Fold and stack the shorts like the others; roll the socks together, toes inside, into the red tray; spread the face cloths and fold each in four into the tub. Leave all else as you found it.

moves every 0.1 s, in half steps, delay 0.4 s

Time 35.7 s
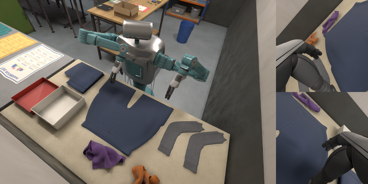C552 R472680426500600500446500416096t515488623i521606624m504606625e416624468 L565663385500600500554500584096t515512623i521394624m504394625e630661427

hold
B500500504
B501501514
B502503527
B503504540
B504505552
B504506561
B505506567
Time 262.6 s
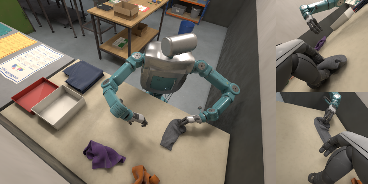C552 R511690339500600500600500499059t515510624i521584625m504584625e463670395 L594714351452587487584549524007t516461622i521440624m504439624e690677407

L497482497510488474500
L496482499511488475500t501486495
L494482498513486477500e475472465
L496482496513484477500
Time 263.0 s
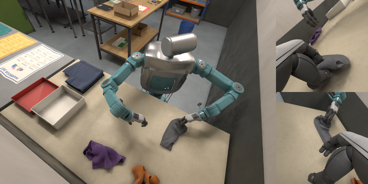C552 R511690339500600500600500499059t515510624i521584625m504584625e463670395 L593710350471595490590531532006t516461623i521440624m504440624e688670400

L496482496513484477500i500510497
L496484499513484477500
L494488498513484477500m501505498
L493490499513484477500t501485494
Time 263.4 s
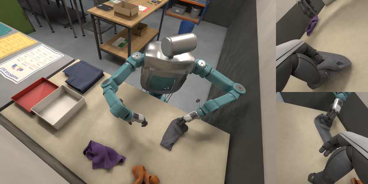C552 R511690339500600500600500499059t515510624i521584625m504584625e463670395 L593707350487599496590513541007t516462623i521441624m504440624e685666395

L493492499514484475500
L494494498514484475500
L493496493516486476500
L490500491517488478500
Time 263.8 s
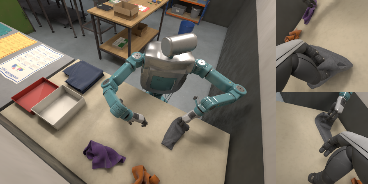C552 R511690339500600500600500499059t515510624i521584625m504584625e463670395 L593703350504600505585494552007t516462623i521441624m504440624e678661388

L486502485519488479500
L482504481519488479500
L480504480519488479500
L479506479519490479500
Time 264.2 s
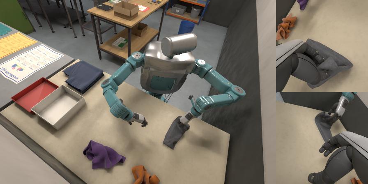C552 R511690339500600500600500499059t515510624i521584625m504584625e463670395 L592702350521596517576473559006t516462623i521442624m505440624e669657381

L480506477519490479500
L482508478519490479500i499510497
L482512478521492479500
L482518478520494480500
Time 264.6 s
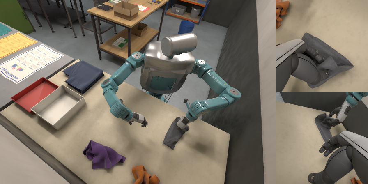C552 R511690339500600500600500499059t515510624i521584625m504584625e463670395 L589702347533589532565454560006t516462623i521442624m505440624e656655374

L482520481517494483500t502484494
L488520484515496486500m500505498
L491514489509498490500
L494508495507498493500
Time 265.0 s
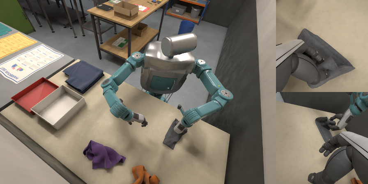C552 R511690339500600500600500499059t515510624i521584625m504584625e463670395 L586704342543577547552436556006t516462623i521442624m505441624e640654370

L499504499
Lm500505499
hold
hold
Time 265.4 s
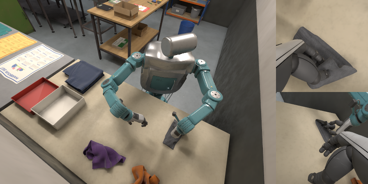C552 R511690339500600500600500499059t515510624i521584625m504584625e463670395 L583707340549566557543425550006t516463623i520442625m505441624e626656369

Lt502483494i500510496m500505498
hold
L499500499
L500500497499500501500
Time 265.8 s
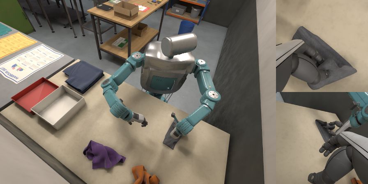C552 R511690339500600500600500499059t515510624i521584625m504584625e463670395 L583707339550564558542423549006t516463623i521443624m504442625e624656369

L497500497496500504500
L497500497495500506500m500505498
L497500497493500505500t501487496i499507498m500504499
L498500496493500505500t500498499i500501500m500499500
L497498495492500506500t499505501i500496501m500497501
L496498496492500506500
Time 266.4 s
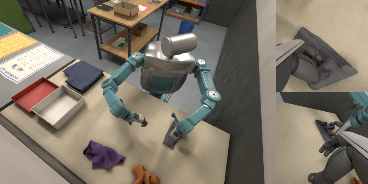C552 R511690339500600500600500499059t515510624i521584625m504584625e463670395 L582708339548566557543425550005t516463624i521443624m504442625e624656369

L496498496492500506500t499508500i500494500m500495500
L497500497493500507500t500505500i500497500m500498500
L497500497493500507500t500506500i500495500m500495500e518492500
L497500497492500506500t500502500i500498500m500498500
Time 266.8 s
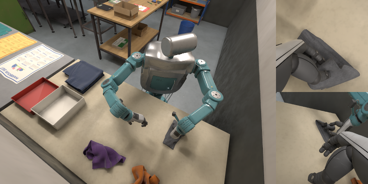C552 R511690339500600500600500499059t515510624i521584625m504584625e463670395 L582708338546571553546430554011t515466624i521440625m504439625e627656369

L497498495491500508500t500504500i500495500m500495500
L496498496488502511500t500501500i500498500m500498500
L497496497485502514500t500505500i500495500m500495500
L497494497483502517500t500502500i500498500m500498500
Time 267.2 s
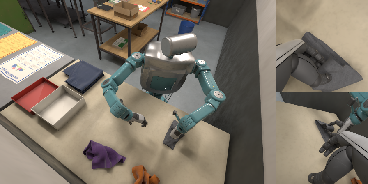C552 R511690339500600500600500499059t515510624i521584625m504584625e463670395 L581708337542576549550435558022t515472624i521435625m504435626e631655369

L497492497481502518500t500506500i500494500m500494500
L497492497480502517500t501502500i500498500m500499500
L499492499481502515500t501507500i500494500m500494500
L499490499483500517500t500502500i500499500m500499500
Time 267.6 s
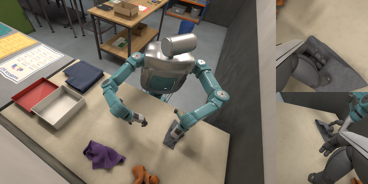C552 R511690339500600500600500499059t515510624i521584625m504584625e463670395 L579707336534585539556448564031t515476624i521430625m504430626e639655370

L499490499481502518500t500507500i500494500m500493500
L500490500481502518500t500502500i500499500m500498500
L501492501481502518500t500505500i500494500m500494500
L504490504480504520500t500501500i500499500m500499500
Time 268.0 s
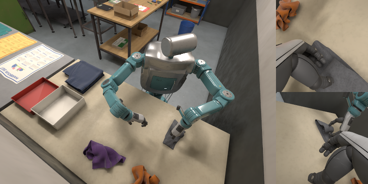C552 R511690339500600500600500499059t515510624i521584625m504584625e463670395 L579706335524593526563465569041t515481624i521425625m504425626e647656371

L509488511479504521500t500504500i500496500m500497500
L514488515477504523500t500502500i500499500
L517488520476506524500t500503500i500497500m500498500
L520486523476506524500
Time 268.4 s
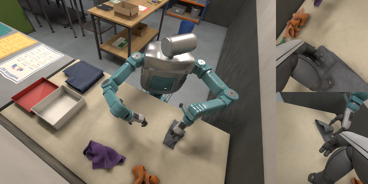C552 R511690339500600500600500499059t515510624i521584625m504584625e463670395 L578704335513598514567481572048t515484624i521422625m504421626e654657373

L523486526479506524500m500499500
L523486528481504521500t500501500m500499500e558510546
L521488527483504517500e549506544
L517492523485504514500
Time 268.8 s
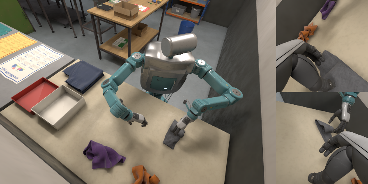C552 R511690339500600500600500499059t515510624i521584625m504584625e463670395 L581701337496600496571506570053t515487624i521419625m504419626e667660379

L514494515491502510500
L509496508495502506500
L504498504
hold
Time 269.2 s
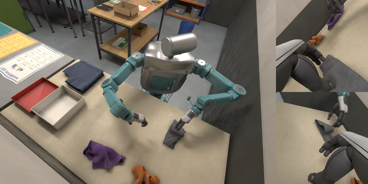C552 R511690339500600500600500499059t515510624i521584625m504584625e463670395 L585698342481597482571526566055t515488624i521418625m504418626e679663389

hold
L501504501499500501500t500501500i500499500m500499500
L506506505496500504500t500502500i500498500m500498500
L513512509493498507500
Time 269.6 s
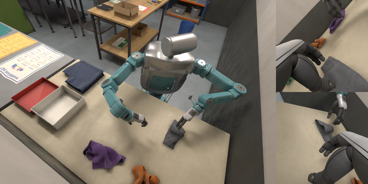C552 R511690339500600500600500499059t515510624i521584625m504584625e463670395 L586697344477595479571531564055t515488624i521418625m504418626e683664393

L515516513492498512500t500502500i500498500m500498500
L515524513487498515500t500502500i500498500m500498500
L513528512487498515500
L509528508489498512500
L503528503492498509500
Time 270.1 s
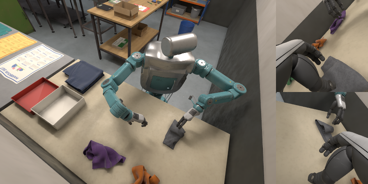C552 R511690339500600500600500499059t515510624i521584625m504584625e463670395 L587699345475594476569535563057t515489624i521417625m504417626e685666396

L500528500495500506500
L500526500496500504500
L500524500496500504500
L499522499496500504500
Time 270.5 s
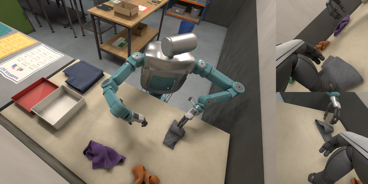C552 R511690339500600500600500499059t515510624i521584625m504584625e463670395 L590704347466588468564547561061t515491624i521415625m504415626e690671403

L493514493497500503500
L488506489i500501500m500501500
L488504489
L490504491
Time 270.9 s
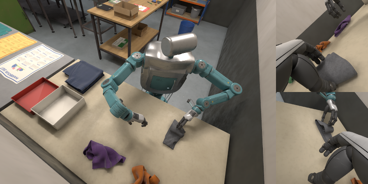C552 R511690339500600500600500499059t515510624i521584625m504584625e463670395 L590709347462586465562552559061t515491624i521415625m504415626e690676406

L494504492
L497504495t500498500i500502500m500502500
L498504496t501493500i500504500m500503499
Lt501485499i500509500m500505499
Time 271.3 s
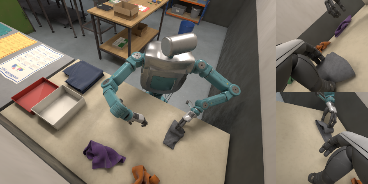C552 R511690339500600500600500499059t515510624i521584625m504584625e463670395 L588711345461585464561553558060t515491624i521416625m504415626e689678405

L499504499t501479497i500514498m500508498
L499504499t501481497i500513498m500509499
Lt501486497i500511498m500509499
L500502500t500495499m500507500
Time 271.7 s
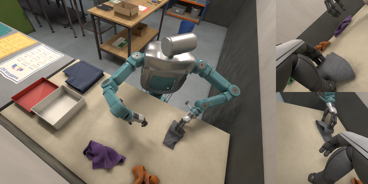C552 R511690339500600500600500499059t515510624i521584625m504584625e463670395 L587711344461585464561553559056t515488624i521417625m504417626e688679404

L500502500t499501501i500502501
L500504500m500503501
L500504500t499505502i500498501m500501501
L500504500t499506502i500498501
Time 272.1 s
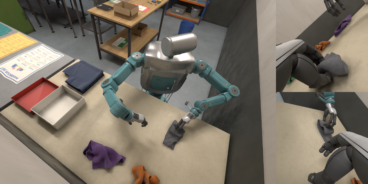C552 R511690339500600500600500499059t515510624i521584625m504584625e463670395 L586712344461585464561553558020t517466621i521433624m504428624e687680404

L500504500t499507502i500497501
Lt500503501i500500501m500502500
L499504499t500496500i500502500m500501500
Lt501488497i500507498m500504499
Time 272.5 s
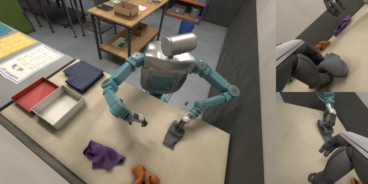C552 R511690339500600500600500499059t515510624i521584625m504584625e463670395 L586713344461585464561553558021t516468623i521434625m504431625e687680404

L500504500t502481494i499511496m500506498
L500504500t502482494i499511497m500507498
Lt501488496
L500504500
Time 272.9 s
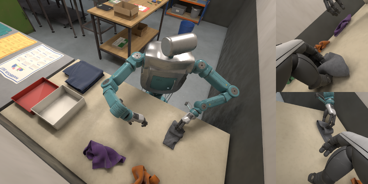C552 R511690339500600500600500499059t515510624i521584625m504584625e463670395 L586713344461585464561553558024t515471624i521433625m504431625e687680404

L500504500t501491497i500508498m500504499
L500504500t501490497
L499504499
L499506499t501489496i500509497m500504499
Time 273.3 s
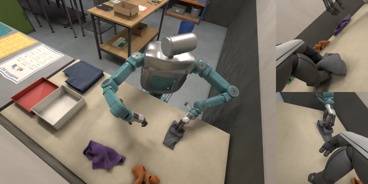C552 R511690339500600500600500499059t515510624i521584625m504584625e463670395 L586714344461585464561553558008t516461621i520439624m504436624e687681404

Lm500505499
L501506499t501489496
hold
hold
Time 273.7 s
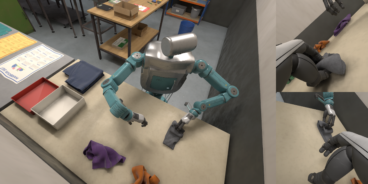C552 R511690339500600500600500499059t515510624i521584625m504584625e463670395 L586714344461585464561553558007t516460622i521439624m504437624e687681404

Lt501488496i499510497
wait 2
L500502500503500497500m501505499
L500500500505498494500
L500494497511496491500e496474478
L500488497515496486500t501487495i500511497m500506498
L498482496519496482500
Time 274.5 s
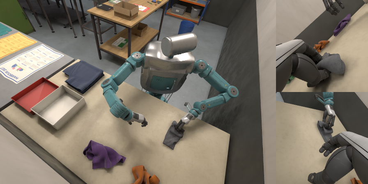C552 R511690339500600500600500499059t515510624i521584625m504584625e463670395 L586715344461585464561553558007t516460622i520439624m504437624e687681404

L497480497521496479500
L499480499521496479500
L499480499521496479500i499511496
L497480497521494479500t501485494
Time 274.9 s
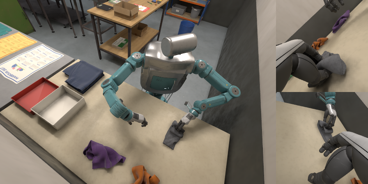C552 R511690339500600500600500499059t515510624i521584625m504584625e463670395 L586713344467589468563546563006t516460623i521440624m504438625e686677400

L497480497521494479500
L497480497523494480500
L497480497523492480500
L497480497522492482500
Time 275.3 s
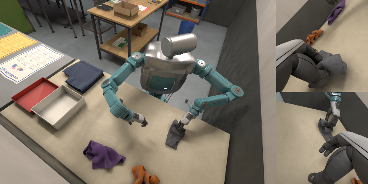C552 R511690339500600500600500499059t515510624i521584625m504584625e463670395 L587709344484597484567523571006t516461623i521440625m504440624e680667390

L497482497522494482500
L496486496523494480500m500505499
L496490496523492480500
L497494495522492482500
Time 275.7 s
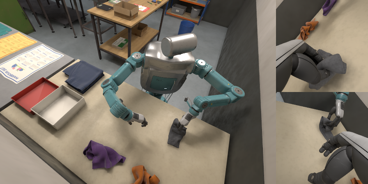C552 R511690339500600500600500499059t515510624i521584625m504584625e463670395 L587705344499600500564501576006t516461623i520441624m504440624e672661383

L495498490523494483500
L489500485524496482500e446482476
L486502480524498482500e435482474
L483504477523498483500
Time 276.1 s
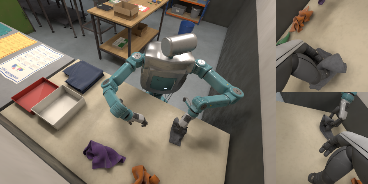C552 R511690339500600500600500499059t515510624i521584625m504584625e463670395 L586702344511598515560482578005t516461623i520441624m504440624e665657379

L481506473523498483500
L481506473523498483500
L483508474523498483500
L484512475520498483500
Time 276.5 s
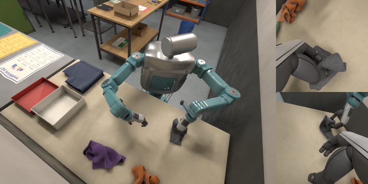C552 R511690339500600500600500499059t515510624i521584625m504584625e463670395 L585702341524591534553458574005t516461623i520441624m504441625e650654372

L484518475518500486500
L487520478515500489500
L491518484514500491500
L494512489508500494500
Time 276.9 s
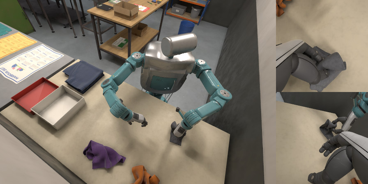C552 R511690339500600500600500499059t515510624i521584625m504584625e463670395 L582703337533581548547442567005t516461623i520441624m504441625e637653369

L495508493504500496500
hold
hold
hold
